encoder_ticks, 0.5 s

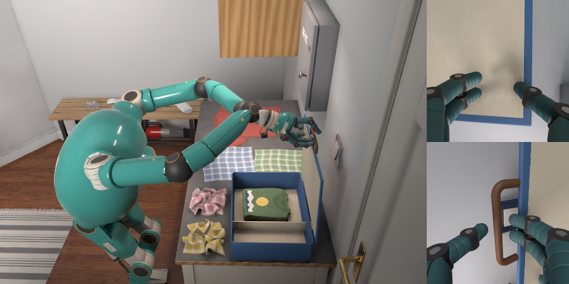R joints 125 51 -74 66 56 -59 -128, 796 -151 429, 91 1 -42, -42 0 -91, 26, tips 0 -21 145, 12 22 147, -12 22 147. L joints 119 37 -75 72 -144 60 160, 775 -4 344, 94 -10 -34, 12 99 3, 40, tips 0 29 145, 12 -28 146, -12 -28 147. Torso joints 420. Base. Camera 553 -1212 1187, -7 80 -59, 100 6 -4
3467,2631,1209,2800,2687,1374,591,26,0,-21,145,12,22,147,-12,22,147,3402,2471,1191,2872,412,2729,3870,40,0,29,145,12,-28,146,-12,-28,147,420,0,0,2048

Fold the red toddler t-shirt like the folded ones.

3465,2651,1211,2846,2679,1358,615,25,0,-21,145,12,21,147,-12,21,147,3408,2444,1182,2797,425,2686,3803,41,0,29,146,12,-28,147,-12,-28,147,420,0,0,2048
